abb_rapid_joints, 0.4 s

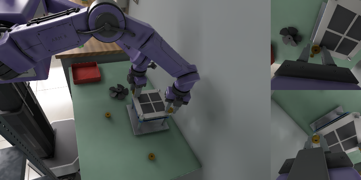R joints 117 1 -10 63 28 -63 117, 625 -312 155, 0 0 -100, -93 37 0, 27. L joints 80 -20 90 46 -67 -104 -72, 490 -174 153, 1 0 -100, 16 -99 0, 40. Torso joints 816. Base. Camera 288 -655 696, 27 64 -71, 96 -27 13
T_ROB_R: MoveAbsJ [116.7,1.5,-10.0,63.2,27.6,-63.4,116.7], vmax, fine, tool0;
T_ROB_R: g_MoveTo 26.9;
T_ROB_L: MoveAbsJ [80.5,-20.2,90.1,45.7,-66.5,-104.2,-72.1], vmax, fine, tool0;
T_ROB_L: g_MoveTo 39.9;
Set_torso [815.8];
Set_base [0.0,0.0,0.0];

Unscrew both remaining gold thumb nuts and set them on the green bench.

T_ROB_R: MoveAbsJ [116.5,2.1,-9.1,62.9,26.2,-63.4,111.8], vmax, fine, tool0;
T_ROB_R: g_MoveTo 0.0;
T_ROB_L: MoveAbsJ [80.7,-20.5,89.6,45.2,-66.0,-103.9,-67.0], vmax, fine, tool0;
T_ROB_L: g_MoveTo 0.0;
